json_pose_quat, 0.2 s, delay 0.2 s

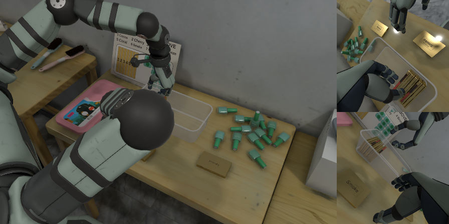R 437 -36 102, 3 0 -100, 93 36 3, 72, tips 12 -3 104, 17 81 105, 3 82 105, -11 82 102. L 532 113 142, -24 47 -85, -40 75 53, 22, tips 13 -22 104, 17 -57 106, 3 -57 106, -11 -57 103. Base. Camera 180 -550 795, 37 60 -71, 85 -53 -1
{"right": {"position": [0.437, -0.036, 0.102], "rotation": [0.013, 0.567, 0.823, 0.008], "gripper": 0.072, "thumb": [0.012, -0.003, 0.104], "index": [0.017, 0.081, 0.105], "middle": [0.003, 0.082, 0.105], "ring": [-0.011, 0.082, 0.102]}, "left": {"position": [0.532, 0.113, 0.142], "rotation": [0.063, 0.232, -0.932, -0.271], "gripper": 0.022, "thumb": [0.013, -0.022, 0.104], "index": [0.017, -0.057, 0.106], "middle": [0.003, -0.057, 0.106], "ring": [-0.011, -0.057, 0.103]}, "base": [0.000, 0.000, 0.000]}

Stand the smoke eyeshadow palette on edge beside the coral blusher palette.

{"right": {"position": [0.425, 0.011, 0.063], "rotation": [0.014, 0.568, 0.823, 0.008], "middle": [0.003, 0.081, 0.105]}, "left": {"position": [0.518, 0.132, 0.160], "rotation": [0.028, 0.239, -0.963, -0.120], "gripper": 0.023}}
